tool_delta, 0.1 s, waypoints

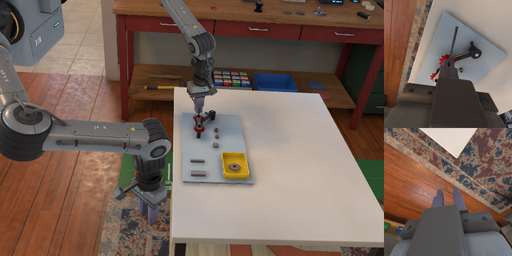R -62 874 770, 0 100 0, 72 0 -69, 25. L 88 891 1357, 0 100 0, 94 -1 34, 3. Base. Camera 984, 4 59 81, 100 -7 0

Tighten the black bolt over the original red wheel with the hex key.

R500500501501501500500 L500500500500500500497 B500500500
